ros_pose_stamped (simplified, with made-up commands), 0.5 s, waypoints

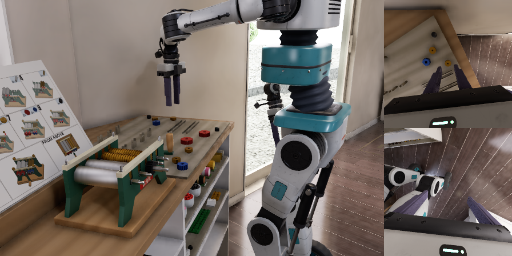R 164 -278 615, -30 15 -94, 4 -99 -17, 128. L 543 44 834, 0 0 -100, -9 -100 0, 39. Base. Camera -327 1231 1175, 52 -80 -30, -84 -54 -2
right_pose: {position: {x: 0.1636, y: -0.2784, z: 0.6155}, orientation: {x: -0.985, y: -0.034, z: 0.149, w: 0.079}}
right_gripper: {position: 0.1280}
left_pose: {position: {x: 0.5431, y: 0.0444, z: 0.8343}, orientation: {x: -0.999, y: 0.045, z: 0.002, w: 0.001}}
left_gripper: {position: 0.0395}
base: {forward: 0.0000, left: 0.0000, turn_left: 0.000}

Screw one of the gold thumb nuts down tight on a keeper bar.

right_pose: {position: {x: 0.1637, y: -0.2782, z: 0.6156}, orientation: {x: -0.985, y: -0.034, z: 0.150, w: 0.078}}
left_pose: {position: {x: 0.5431, y: 0.0469, z: 0.8343}, orientation: {x: -0.999, y: 0.045, z: 0.001, w: 0.000}}
base: {forward: 0.0000, left: 0.0000, turn_left: -0.019}
